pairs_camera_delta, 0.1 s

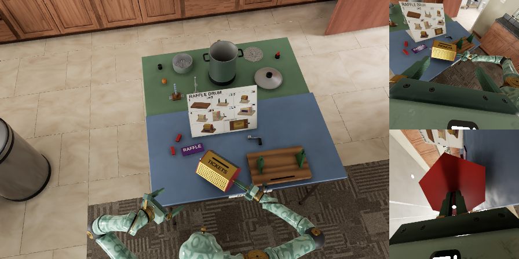R 236 294 1730, -80 -50 33, 5 49 87, 10. L -101 301 1343, 67 -29 69, 72 51 -48, 110. Base. Camera 1758, -4 -49 -87

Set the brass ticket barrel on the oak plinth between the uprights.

R: position x=-2 y=-13 z=-23 rotation rx=+1.4 ry=-1.8 rz=+0.8 grip=-10 | L: position x=+0 y=+0 z=+0 rotation rx=+0.1 ry=+0.0 rz=+0.0 | base forward=+0 left=+0 turn_left=+0.0
